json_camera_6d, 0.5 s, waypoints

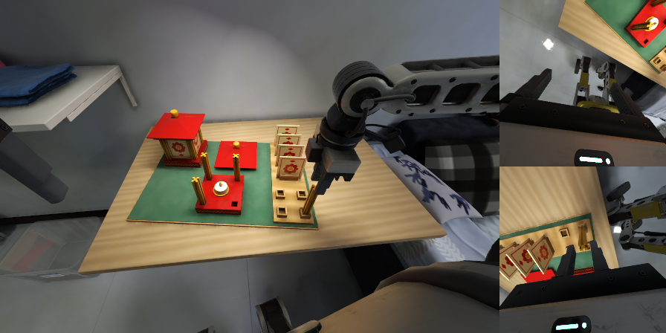R 154 37 404, 0 70 72, -5 72 -70, 29. L -257 37 168, 0 70 72, 94 -24 23, 110. Base. Head -19 46. Camera 1236, 0 -70 -72
{"right": {"position": [0.154, 0.037, 0.404], "rotation": [0.999, 0.035, -0.036, -0.050, 0.717, -0.695], "gripper": 0.029}, "left": {"position": [-0.257, 0.037, 0.168], "rotation": [-0.333, -0.676, 0.657, 0.943, -0.240, 0.231], "gripper": 0.110}, "base": [0.000, 0.000, 0.000], "head": [-0.338, 0.799]}

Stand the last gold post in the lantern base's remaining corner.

{"right": {"position": [0.154, 0.069, 0.438], "rotation": [0.999, 0.035, -0.037, -0.051, 0.718, -0.695], "gripper": 0.029}, "left": {"position": [-0.257, 0.037, 0.169], "rotation": [-0.333, -0.676, 0.658, 0.943, -0.240, 0.231], "gripper": 0.110}, "base": [0.000, 0.000, 0.000], "head": [-0.337, 0.799]}
